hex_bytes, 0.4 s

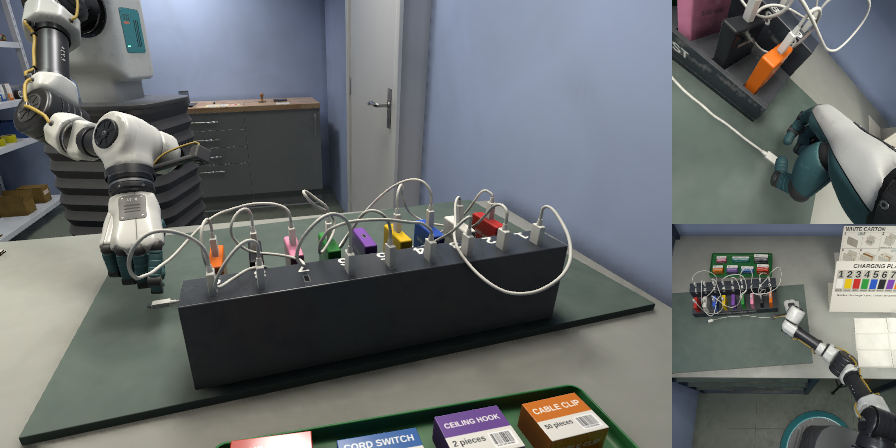R -266 301 494, -1 100 0, 34 1 -94, 8, tips 17 31 107, 18 63 108, 6 44 74, -10 40 66, -21 39 59. Base. Camera 347, -1 39 92, 100 2 0

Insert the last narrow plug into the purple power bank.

8047FF811800800800EB5800800800800800800800800800800800800800800800800800800
